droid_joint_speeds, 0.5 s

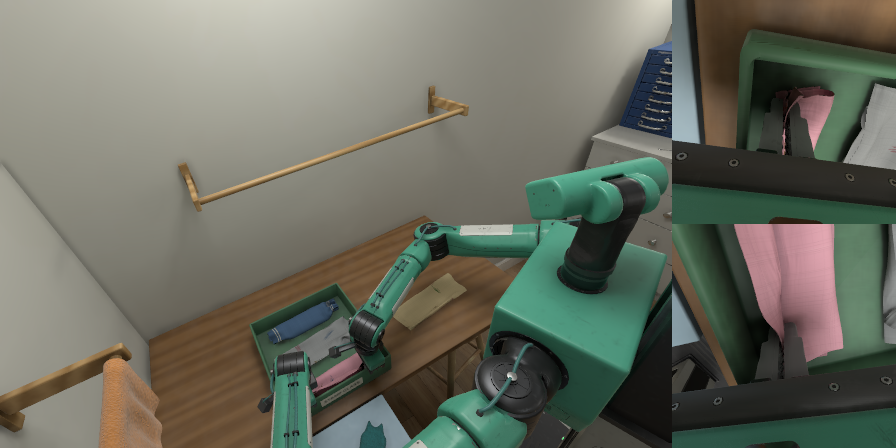R joints 77 -16 -93 83 71 -92 28, 426 241 802, 12 -4 -99, 94 -31 13, 3. L joints 90 80 -105 116 80 -69 -70, 489 434 806, 13 -4 -99, 94 -31 14, 4. Torso joints 549. Base. Camera 29 605 1730, 61 -52 -60, -71 -69 -13

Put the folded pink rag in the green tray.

[-0.02, 0.03, 0.04, -0.03, 0.05, 0.01, -0.07, 0.83, 0.01, -0.08, 0.00, -0.07, 0.05, -0.10, 0.00, 0.83, 0.000, 0.000, 0.000, 0.000]
